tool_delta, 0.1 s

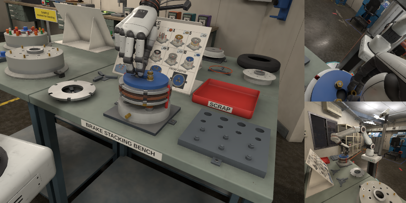R -25 226 653, -4 100 -5, -40 -6 -92, 9, tips 22 52 176, 33 79 177, 9 84 178, -14 57 90, -30 56 81. Base. Camera 1264, 3 46 89, 100 -7 0

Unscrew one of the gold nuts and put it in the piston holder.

R498500499499504442491t500509497i500496499m500494498r500500496l501500498 B500500500
